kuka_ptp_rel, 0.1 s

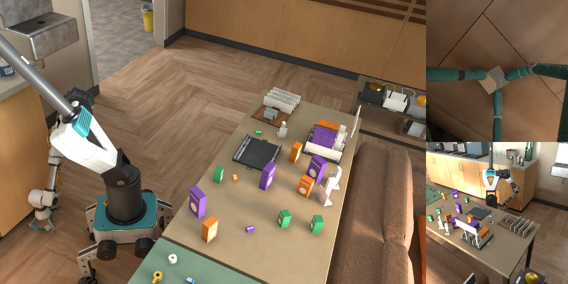R joints 62 29 -105 64 39 -36 -4, 487 -217 -13, 0 0 -100, 27 96 0, 32, tips 0 -25 166, 18 10 166, -19 12 167. Torso joints 16. Base. Camera -165 1171 1781, -15 -76 -63, -99 12 8

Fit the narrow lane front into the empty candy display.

PTP_REL {A1 0.20, A2 0.62, A3 0.05, A4 1.18, A5 -0.32, A6 -0.51, A7 0.34}
GRIP(17.3)
